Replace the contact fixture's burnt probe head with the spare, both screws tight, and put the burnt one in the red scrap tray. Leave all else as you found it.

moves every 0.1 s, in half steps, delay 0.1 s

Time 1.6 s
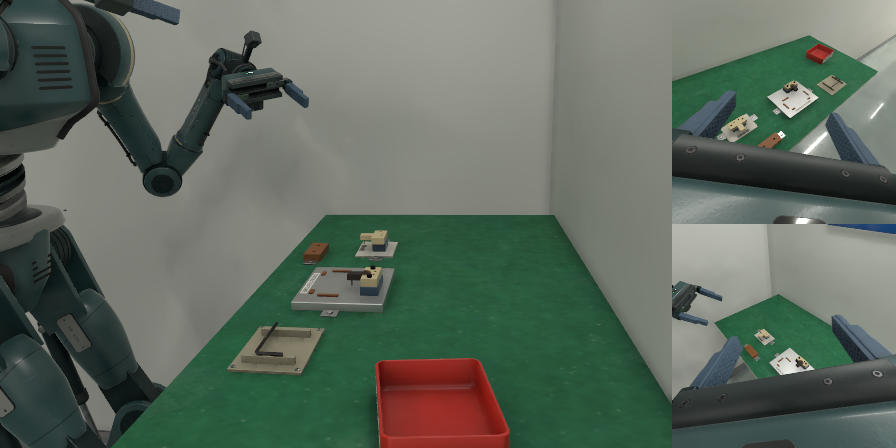C513 R452474470575529559565478428110e383513395 L468513556552539424416511447110e394550614

hold
hold
B506498497
B519493490
B533488483
B543485478
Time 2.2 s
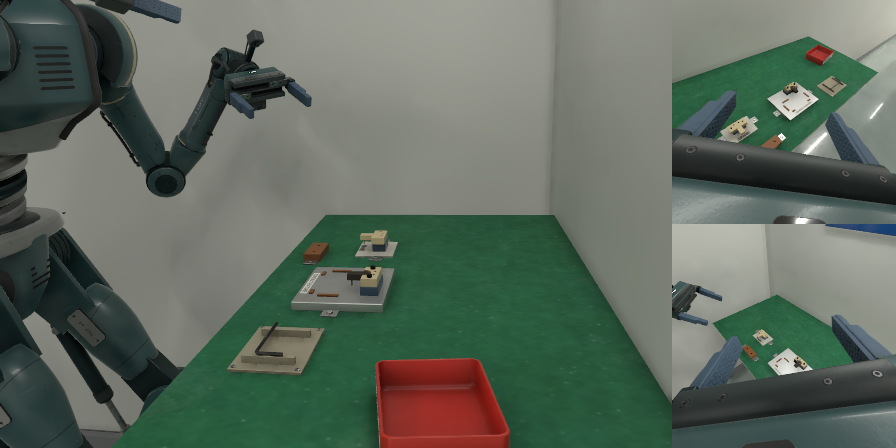C513 R454474468576529558564477427110e385513393 L471512554552538423415511448110e399550612

B544484477
B536487481
B522492488
hold
hold
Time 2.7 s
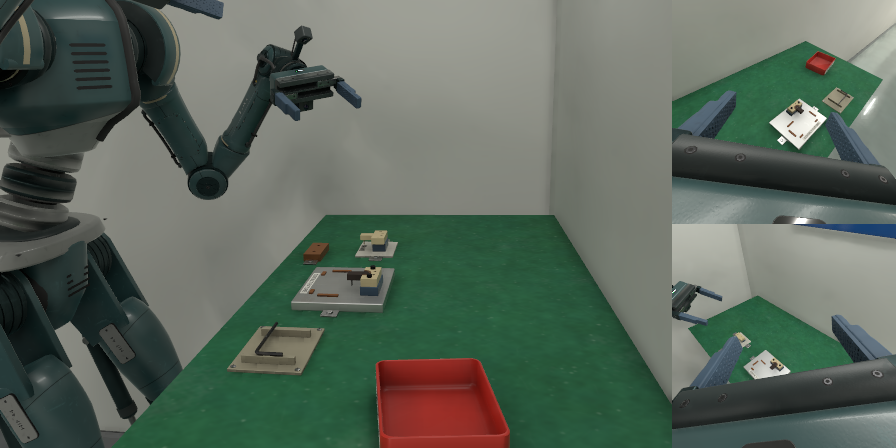C513 R470475451580529553559478423110e394513383 L493513536546539420412511455110e423550600

hold
hold
hold
hold
hold
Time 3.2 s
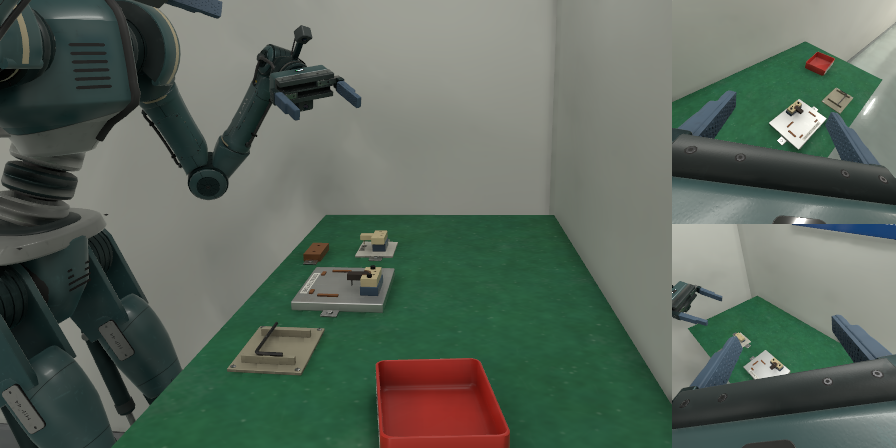C513 R469474452580529553559478423110e394513383 L492513536546539420412511455110e423550600

hold
R499500504503498500500
R496498515506492499500e499502502
R493494528508488499500e501500498
R490492535513484500500e503500500
R486488545518478499500e502504501
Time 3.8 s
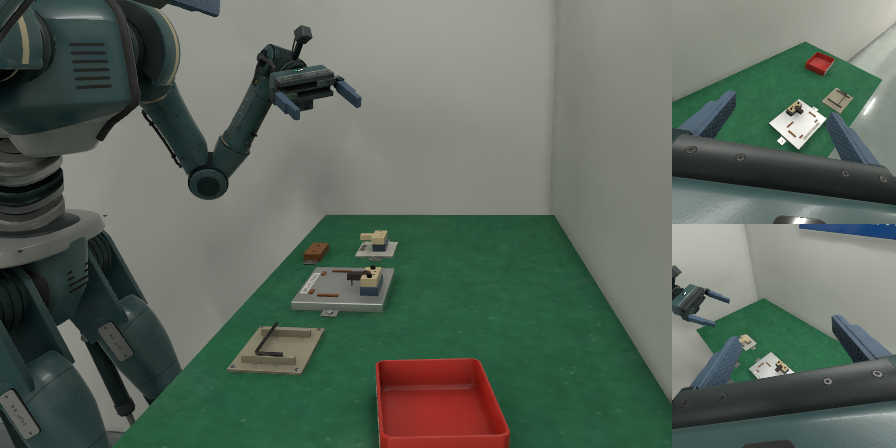C513 R468474455577527558563480425110e394514383 L492513536546539420412511455110e423550600

R482482549524474498500e500506503
R479478552530472501500e500506503
R477470553536470500500e500506503
R475460549543470500500e502508504
R476452540549472503500e502510504
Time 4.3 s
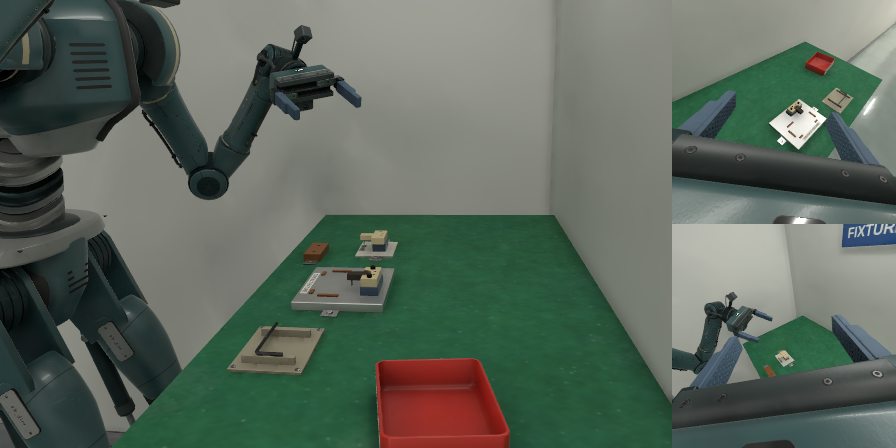C513 R462467470558506581581500441110e394515383 L492513536546539420412511455110e423550600

R481446528555474505500e501510506
R489442514561478510500e501510506
R501440498565484515500e502510507
R519444482566490519500e503512505
R537456463570498524500e502512507
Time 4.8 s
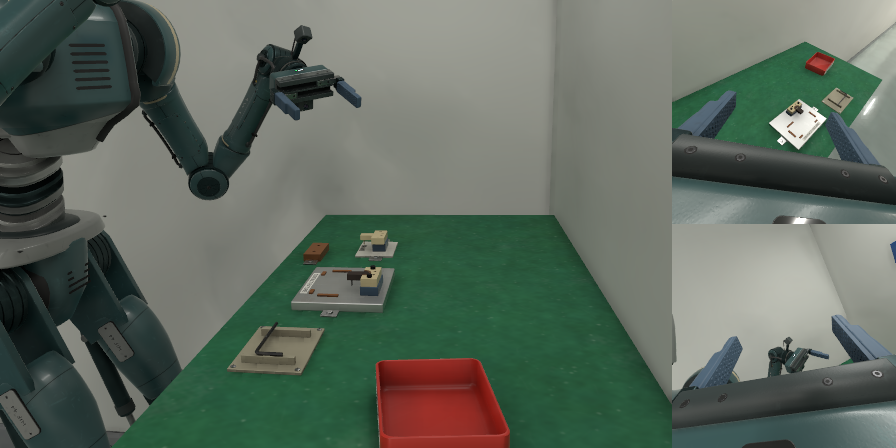C513 R459454474544469584589530465110e395517384 L492512536546539420412511455110e423550600

R556474447569506531500
R572496437569512539500e501512506
R584524431564518545500e501512508
R595558427559524554500e499512507
R595592430553526562500e501510506
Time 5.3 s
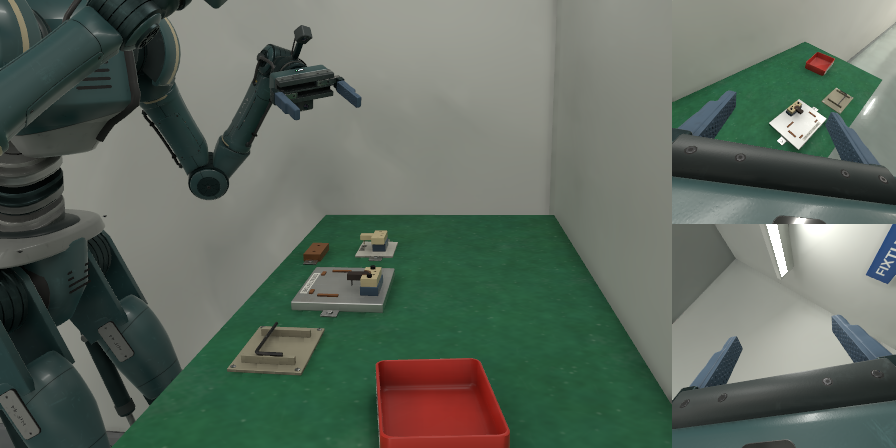C513 R475450460564442551571570492110e395520386 L492512536546539420412511455110e423550600

R586622438544528567500e501510506
R573646445536528571500e499508504
R553666455528528575500e499508504
R529678467519526576500e501508506
R506682477512522575500e501506506
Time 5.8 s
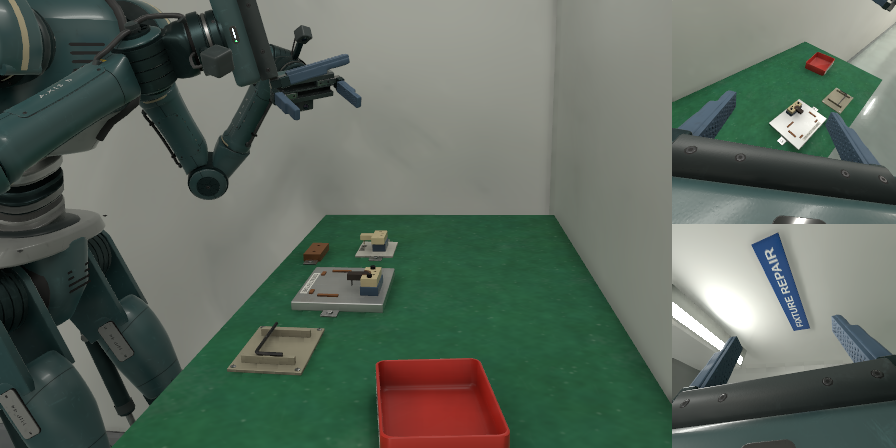C513 R498489444599490510509599514110e395524388 L492513536546539420412511455110e423550600

R484676485507520576500e502508504
R463666492503516574500e503508505
R448650498500510568500e502506504
R439634500496506563500e502506504
R433614501494504559500e502506504
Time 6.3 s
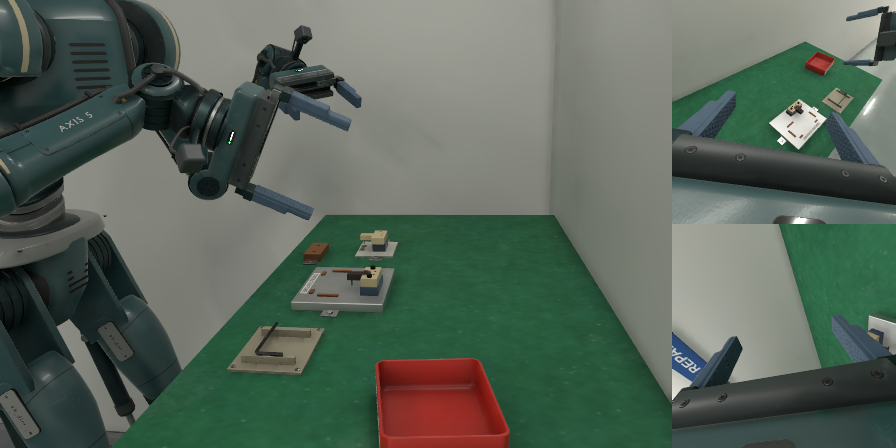C513 R489533441584553497448583520110e395526389 L492513536546539420412511455110e423550600

R430594501494502553500
R436574501494502543500
R445558503494500536500
R456540501496498528500
R469526501497498520500
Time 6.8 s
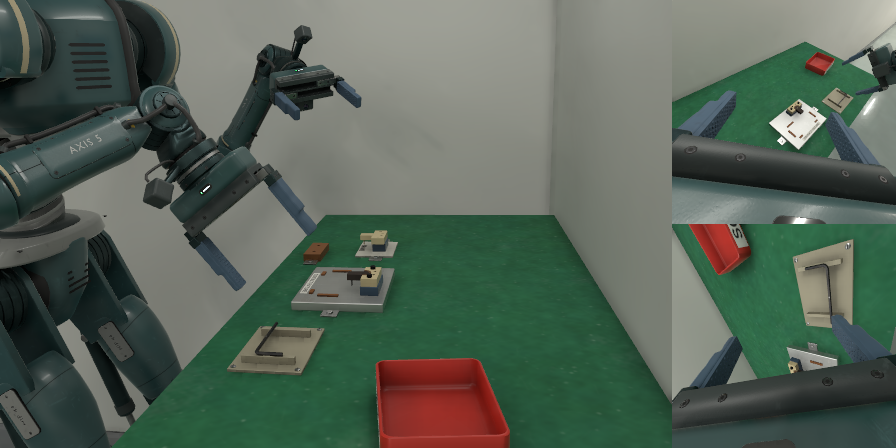C513 R472555441555583492419556517110e395526390 L492513536546539420412511455110e423550600

R483514499499500512500
R494506501
hold
hold
hold
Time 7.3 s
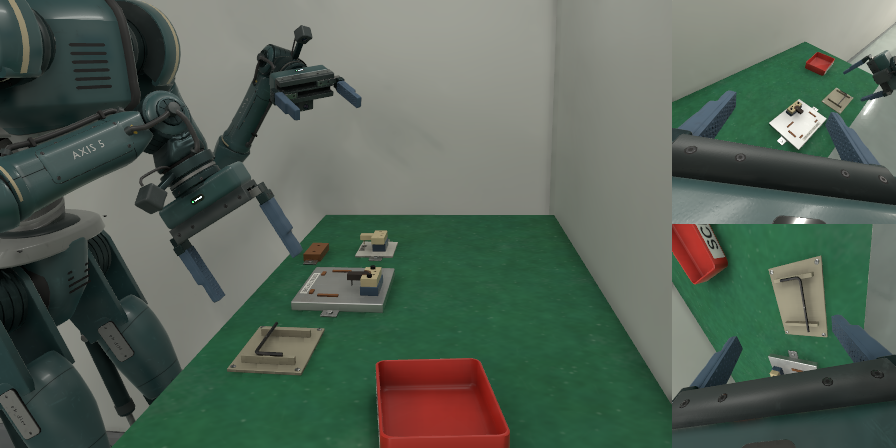C513 R469558441549587491415550516110e395527390 L492513536546539420412511455110e423550600

R501502498500500500460
R500508500500500500460
R500516500498500499460
R500524500498500499460
R499528502500500500460
R499530502500500500460
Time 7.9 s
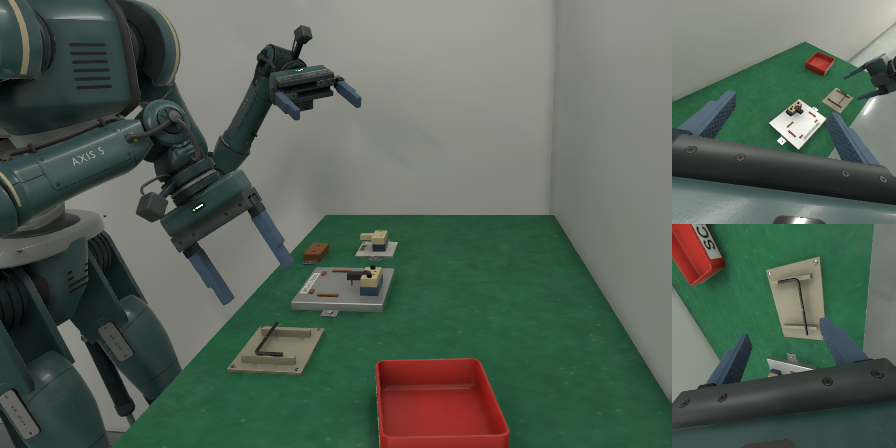C513 R469562441550586491415550515074e393528390 L492513536546539420412511455110e423550600

R500530500500500500460
R502530501500500500460
R500530503500500500466
R499528502
R500528500
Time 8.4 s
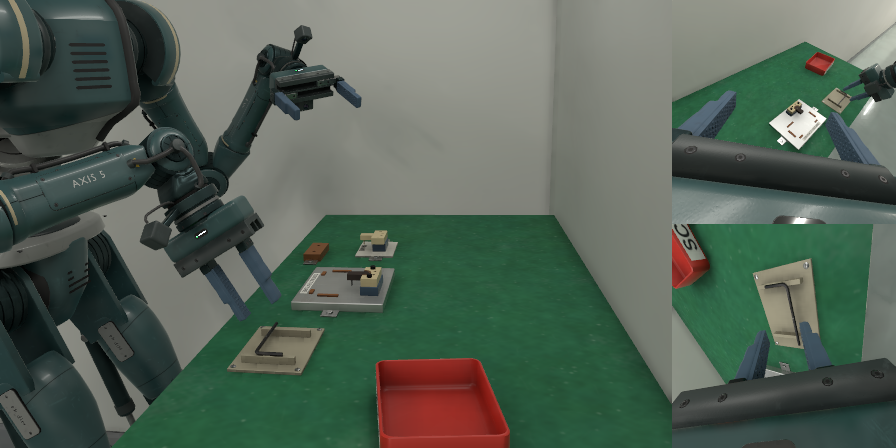C513 R469570442549586491415550516029e391530392 L492513536546539420412511455110e423550600

R500526500
R500520500
R500510500
R500504500
R500502500
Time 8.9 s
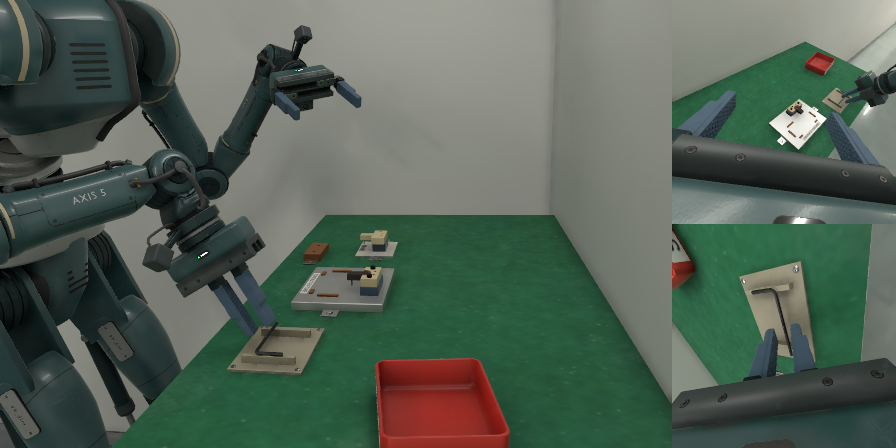C513 R469575442549586491415550516018e390531392 L492513536546539420412511455110e423550600

hold
hold
hold
R500502500499500502491
R503504500
R506506499
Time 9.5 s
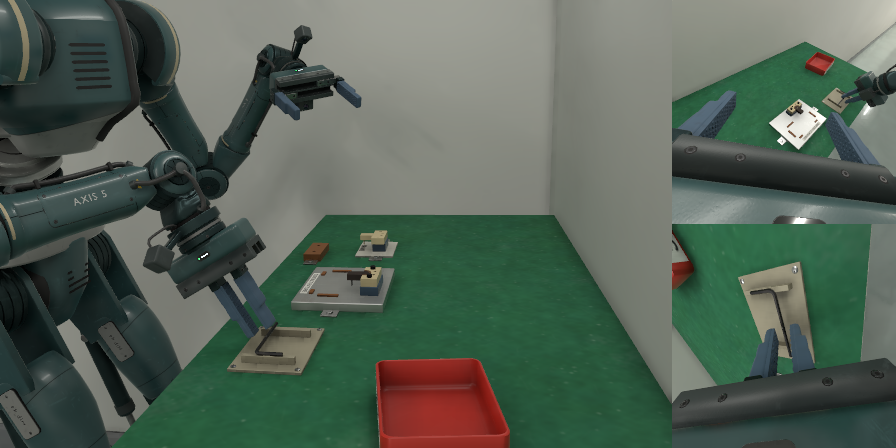C513 R469575442549587491415550515011e390531393 L492513536546539420412511455110e423550600

R506510499
R506512499
R506512499
R506508499
R503504500
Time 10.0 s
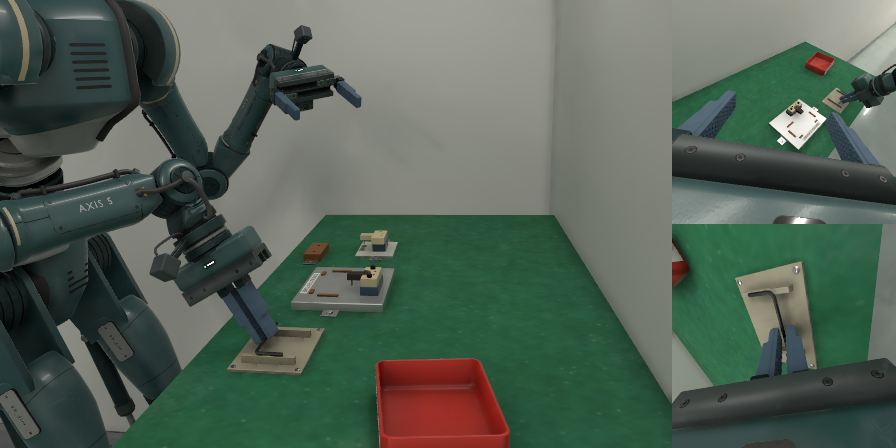C513 R471578442549587490415550515007e391532394 L492513536546539420412511455110e423550600

R502502501
hold
R500500500500498500493
hold
hold
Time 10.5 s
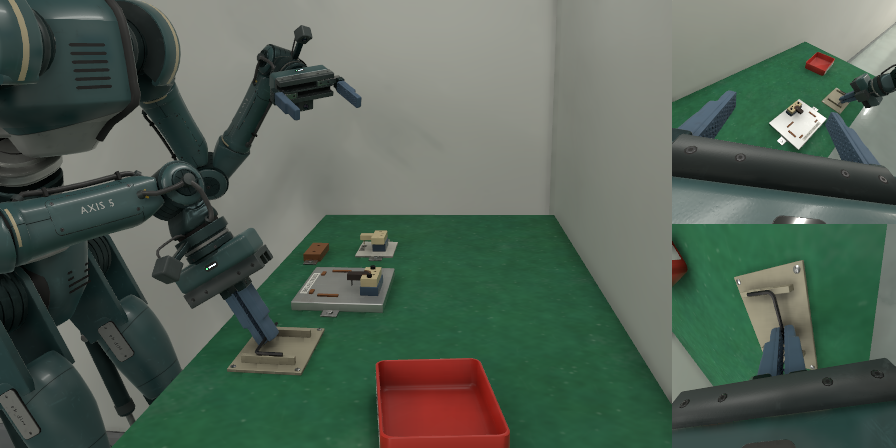C513 R471579442549587491414550515003e391532394 L492513536546539420412511455110e423550600

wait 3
R500492500
R500484500503502500500
R505478504507508501500
R508476506514514501500
R514478511520520500500
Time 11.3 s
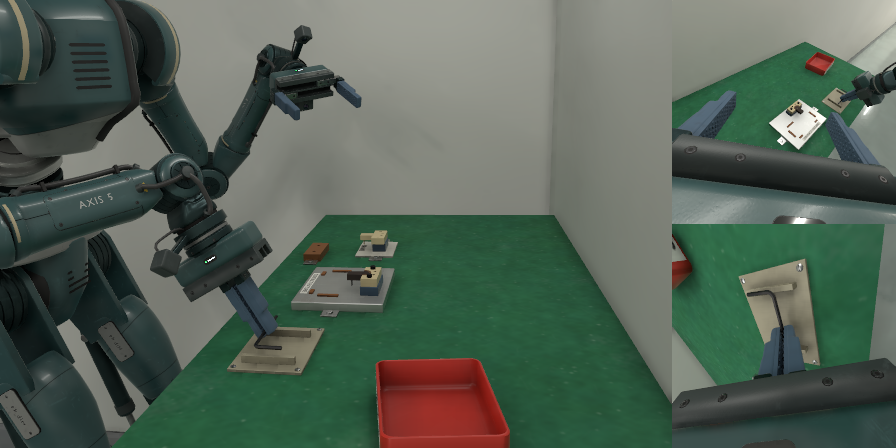C513 R471576442549587492415549518003e392532393 L492512536546539420412511455110e423550600

R515482514524524501500
R515482514527526501500
R516482515527526501500
R517484514527526501500
R517482514528528499500
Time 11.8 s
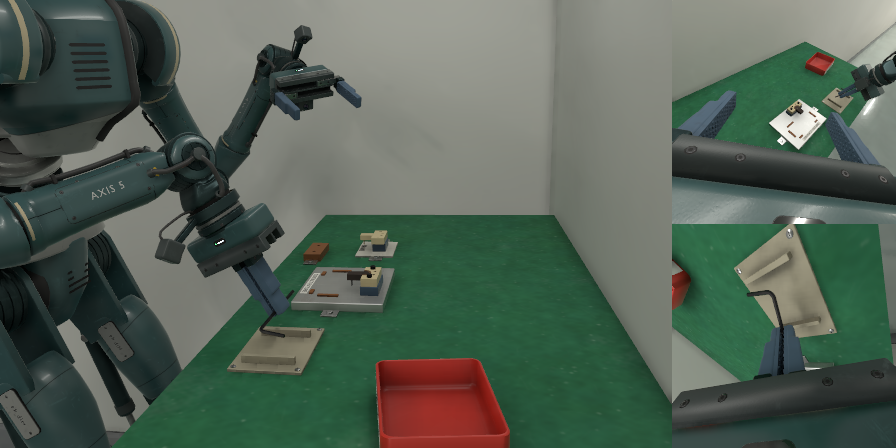C513 R476570446547588502423540549003e394535397 L492512536546539420412511455110e423550600

R516484515528528499500
R516484515527526501500
R517486514527526501500
R517488514527526501500
R517488514527526501500
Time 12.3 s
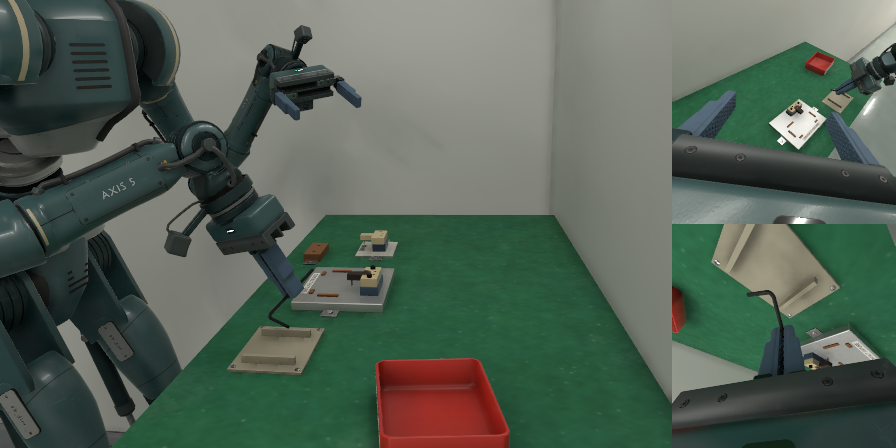C513 R480566450548587513439523576003e395539401 L492513536546539420412511455110e423550600

R517488514527526501500
R517490514529528502500
R517490514527528501500
R517490514527526501500
R517490514527526501500
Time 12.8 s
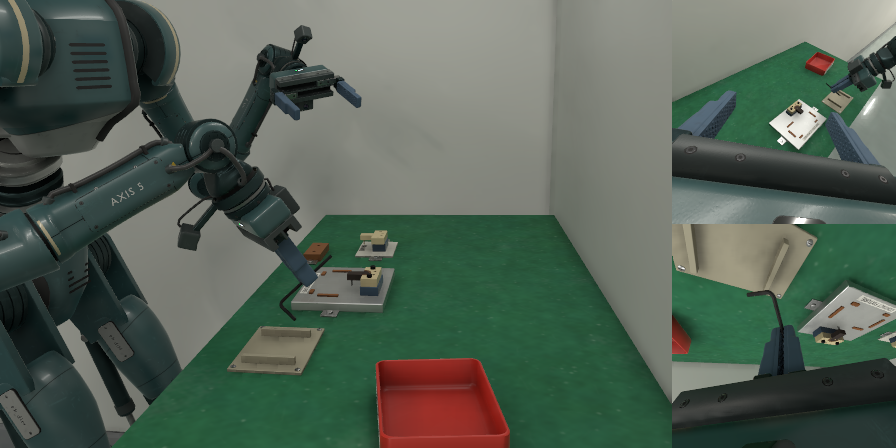C513 R485563453551583522458502591003e396543405 L492513536546539420412511455110e423550600

R517490514527526501500
R519490512527528501500
R519490512527526501500
R519490512527526501500
R517490514527526501500
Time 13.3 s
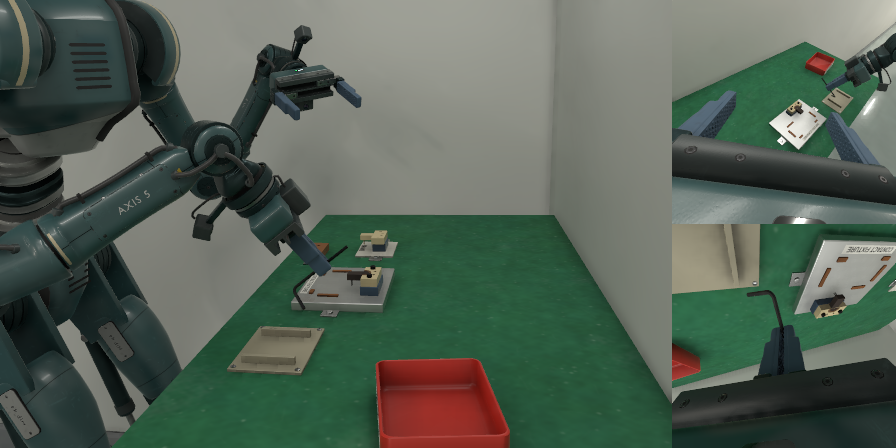C513 R489560457556578529481477596003e396548412 L492513536546539420412511455110e423550600

R519490512527528501500
R519490512527528501500
R519490512527526501500
R519490512526526500500
R519492512527526501500
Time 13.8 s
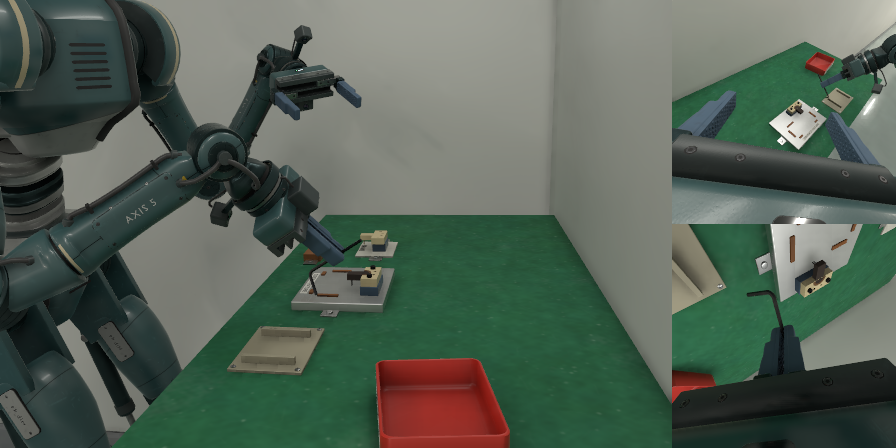C513 R495557460564569534508451587003e396554423 L492513536546539420412511455110e423550600

R517494511527528501500
R517496511527528501500e496518550
R520498510526526500500
R520500510527526501500
R517500511527528501500
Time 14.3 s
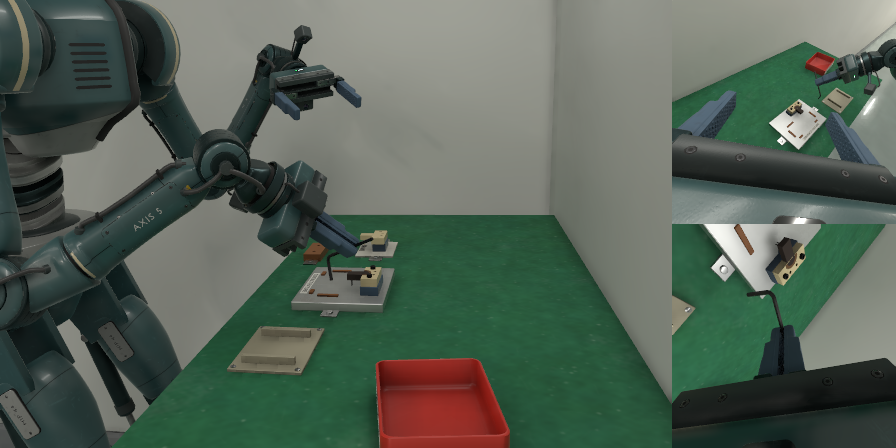C513 R500556463571562533526433569003e396557433 L492512536546539420412511455110e423550600

R517498511527528501500
R517498511527526501500
R518500509527526501500
R518500509527526501500
R517500511526526500500
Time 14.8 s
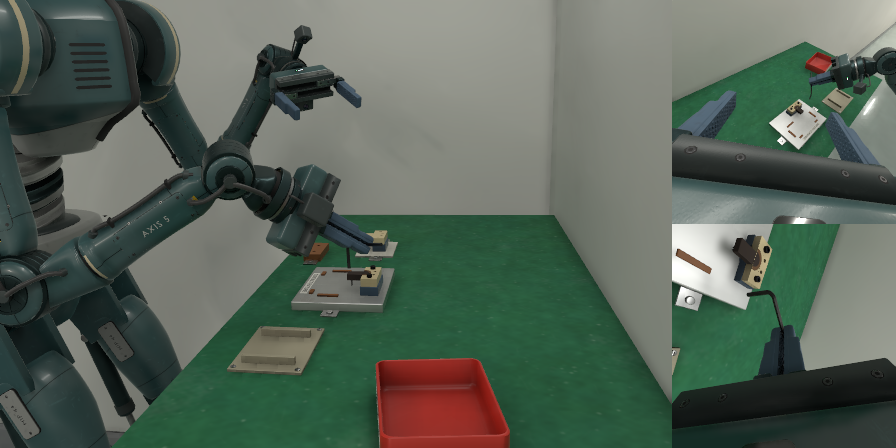C513 R505555466578555530542419541003e395560446 L492513536546539420412511455110e423550600

R514502508522522502500
R511504506517518501500e500500523
R509504505513512500500e499500502
R506508502507508501500e498500493
R503508500503504500500
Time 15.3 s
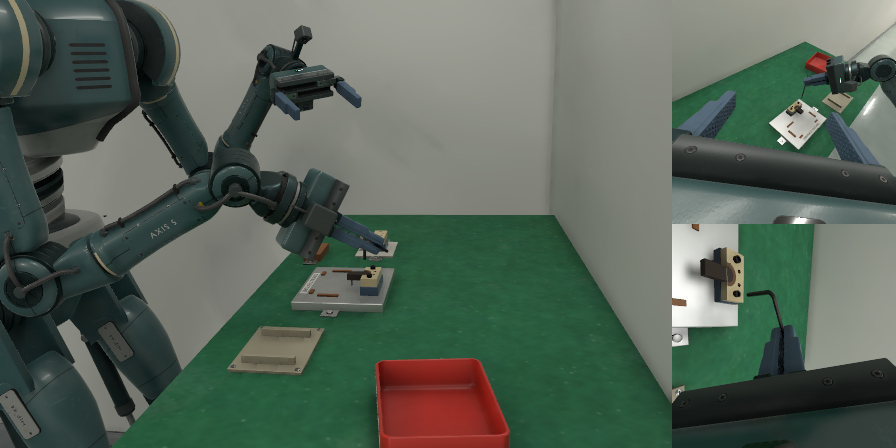C513 R508556468583550525548414516003e395560455 L492513536546539420412511455110e423550600

R500510500
R500508500
R500504500
hold
hold
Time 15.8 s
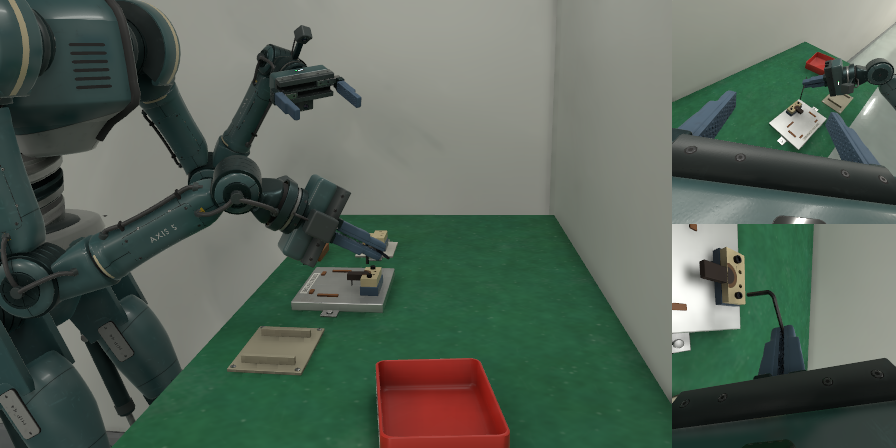C513 R509558468583550524548413514003e394560455 L492513536546539420412511455110e423550600

hold
R500502500500498500500
R502506501
R504508501501494498500
R506510502501492498500
R504512501501492498500
R504512501500494500500
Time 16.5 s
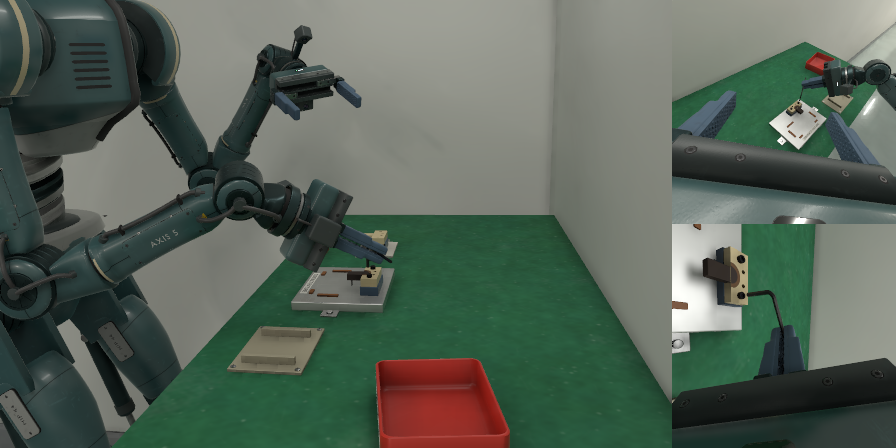C513 R509560468583549527547413516003e394560452 L492513536546539420412511455110e423550600

R503510500500496500500
R502508501
hold
hold
R500502500
